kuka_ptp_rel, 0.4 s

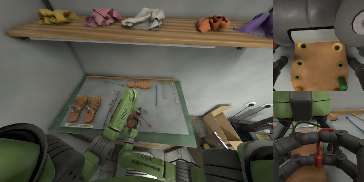R joints -80 -34 45 71 59 103 -24, 378 41 86, 99 -10 -3, -10 -99 0, 0, tips 18 -6 131, 18 8 132, -18 10 129, -18 -11 129. L joints -21 -25 69 63 130 134 64, 433 62 27, 2 0 -100, -3 100 0, 101, tips 18 58 147, 18 -59 147, -18 -58 147, -18 58 147. Torso joints 708. Base. Camera 107 5 729, 62 4 -78, 6 -100 0

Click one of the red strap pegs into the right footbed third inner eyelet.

L: PTP_REL {A1 -0.08, A2 -0.56, A3 1.14, A4 0.06, A5 -0.78, A6 1.13, A7 -0.69}
L: GRIP(100.2)
